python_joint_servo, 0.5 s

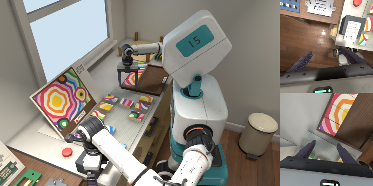R joints 114 78 -107 105 -84 96 113, 405 -428 930, 0 -1 -100, -100 -6 0, 94. L joints 132 61 -110 100 -68 104 -142, 419 340 1053, 0 0 -100, 0 -100 0, 128. Torso joints 302. Base. Camera 244 796 1805, 5 -79 -61, -100 -7 1
right.servo_j([1.998, 1.358, -1.861, 1.827, -1.466, 1.676, 1.974])
right.gripper.move(0.094)
left.servo_j([2.300, 1.065, -1.916, 1.738, -1.183, 1.812, -2.481])
left.gripper.move(0.128)
torso.move(0.302)
base.move(0.000, 0.000, 0.000)

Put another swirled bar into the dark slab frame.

right.servo_j([1.980, 1.056, -1.851, 1.994, -1.359, 1.566, 1.549])
left.servo_j([2.301, 1.065, -1.916, 1.736, -1.182, 1.813, -2.482])
